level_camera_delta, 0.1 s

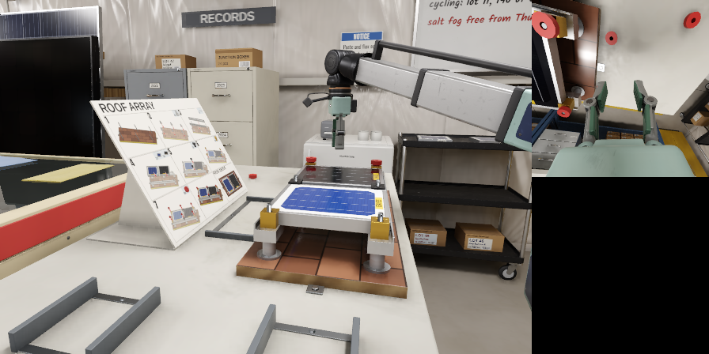R 211 143 1082, 0 100 0, 2 0 100, 44. Base. Camera 1157, 0 22 98, 100 0 0

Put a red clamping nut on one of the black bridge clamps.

R466513561500500500500
